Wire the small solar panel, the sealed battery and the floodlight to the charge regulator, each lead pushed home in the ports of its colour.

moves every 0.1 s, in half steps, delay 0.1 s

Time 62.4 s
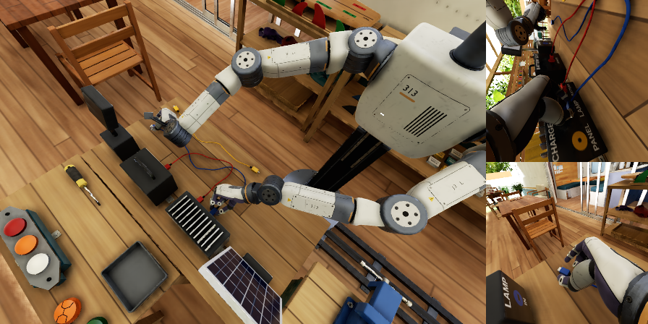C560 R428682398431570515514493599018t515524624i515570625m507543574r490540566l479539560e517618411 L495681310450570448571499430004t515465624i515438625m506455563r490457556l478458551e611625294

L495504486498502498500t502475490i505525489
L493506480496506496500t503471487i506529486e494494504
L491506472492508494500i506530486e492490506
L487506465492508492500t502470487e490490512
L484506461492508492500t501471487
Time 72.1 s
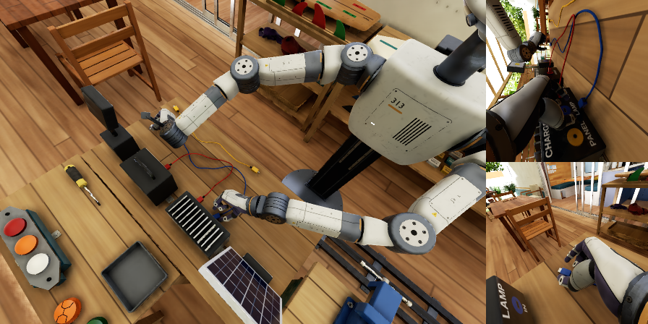C560 R427686401433571522526494596018t515524624i515570625m507543574r490540566l479539560e516629405 L498686308437570466547500412019t515477624i515430626m507456574r490460566l479461559e615633284

R502532500500514500500 L500532502500510500500
R504524502t500504500i500495500 L502524502t500496500i500507499
R502514504t500503500i500495500 Lt500494500i501507500
Rt500503500i500495500 L500504500t500494500i501506500
Rt499503500i500494500 Lt500495500i501505500
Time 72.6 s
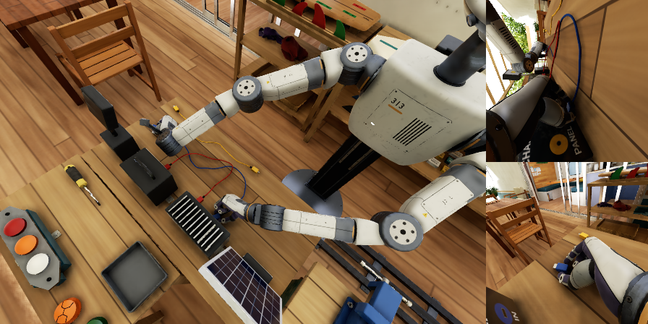C560 R427692401435571528534494594011t516528624i515564626m507543574r490540566l479539560e519633396 L498692309435570470542500409010t515472625i515438626m507456574r490460566l479461559e615637287

Rt499504500i501494500 Lt500497499i500504499
Lt501490497i502511496m500500498r500500498l500499499
Rt499503499i501495498 Lt502483494i503518493m500500497r500500497l500500497
Rt499510497i501489496m500500497r500500497l500500498 Lt502481493i503519492l501500497
Rt500517494i503483493 Lt502480494i503519493m500500497r500500497l501500497
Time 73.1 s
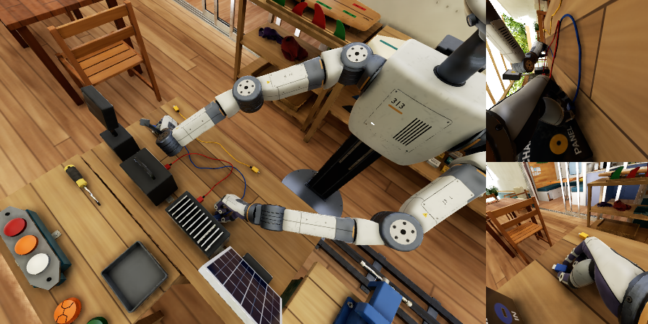C560 R427692401435571528534494594007t517529624i516559626m507543574r490540566l479539560e518633396 L498692308435570470542500409005t515469624i516441625m507456572r490460564l479461558e615637287

Rt500519494i503483493m500500497r500500497l501500497 Lt502481494m500500497r500500497l501499497
Rt500519494i503483493m500500497r500500497l501501497 Lm500500497
Rt500516495i502484494m500500497r500500497 Lm500500497r500500497l500500498
Rt500518494i503483493m500500497r500500497l500500498 Lm500500497l500500498
Rm500500497r500500497l500500498 Lm500500497r500499497l500500498
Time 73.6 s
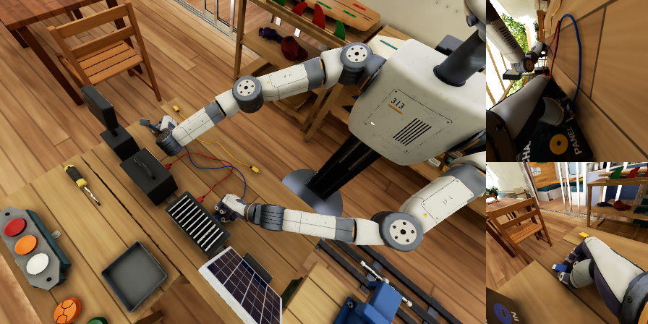C560 R427693401435571528534494594006t517530624i516558625m507544569r490540561l479540555e519633396 L498692308435570470542500409005t515469624i516442626m507456568r490460560l479460554e615637287

R498500500m500500497l500500498 L498500500
R498486500500492500500m500500497r500501497l500501498 L500490500m500500497l500499499
R498470500500482500500t500515496i502485495m500500497l500501498 L500480502
R498464504500472500500t501514496i502487495m500500497 L504472506498496500500m500499498r499499499l500499499
R500470504500464500500t501512497i502489496m500501498r500501499l500501498 L508470512498490500500
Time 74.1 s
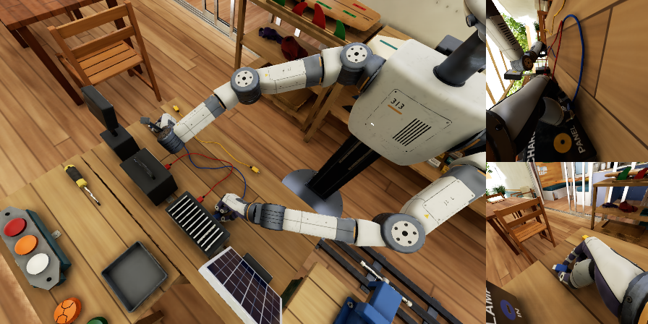C560 R426689401433571523527494596006t516531624i516558625m507544565r490541557l478541552e517630404 L498690309435570470542500409005t515469624i516442626m507456564r490459557l479459552e615636286

R498476502500460500500t501508498i501492498m500501498r500501499 L513470517500486500500e505478480
R496480500500462500500 L515472519502484500500r500499499l500499499e509492484
R494482496500462500500r499501499 L515474523502484500500
R492482496500460500500r499502499e506470560 L515474523500484500500
R490482494500460500500 L517476527500484500500
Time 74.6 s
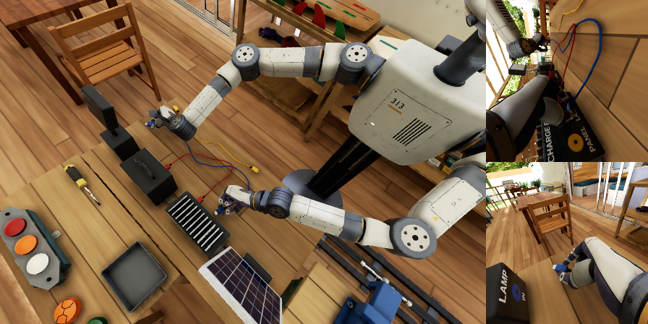C560 R425683400429571500494494600007t516530624i516559626m507545562r490542556l478541551e517623425 L501683313439570462553500415006t515469624i516442626m507455563r490458556l478458551e617632281

R488484494500460500500 L517476525500482500500e500508502
R488488490500462498500 L513476525500482500500e498504504
R486490491500462498500 L509476524500484500500
R484494489498462500500 L501476516500484500500
R484494489498460500500t501509498i501491497 L492476504500484500500
